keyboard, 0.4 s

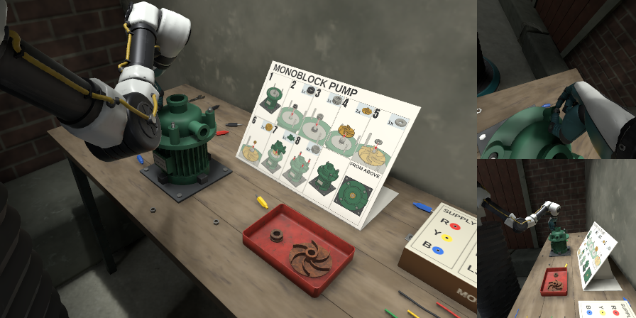R -235 400 798, 9 100 -1, -97 9 24, 3, tips 18 33 106, 18 60 108, 6 44 74, -10 40 66, -22 39 59. Base. Camera 592, -1 57 82, 100 1 0

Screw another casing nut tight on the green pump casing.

> a1 r1 q2 x3 thumb 0 5 -2 index 0 -5 -1 middle 0 0 -5 ring 0 0 -4 little 1 0 -3
